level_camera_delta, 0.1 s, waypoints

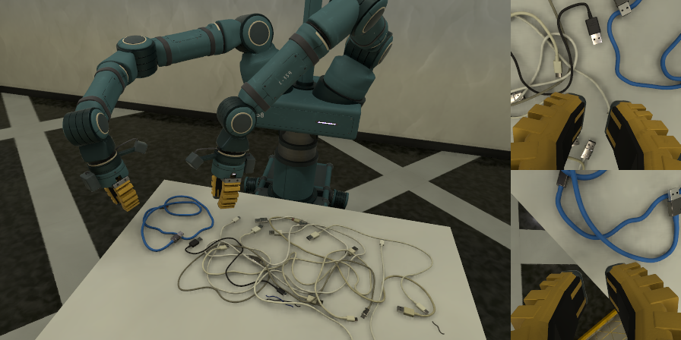R -284 530 690, 25 97 2, 71 -17 -68, 19. L -57 507 681, -15 98 -11, -38 4 92, 20. Camera 611, 2 53 85, 100 -3 0

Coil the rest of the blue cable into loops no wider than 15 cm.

R503500511501501500497 L484507493500502498497
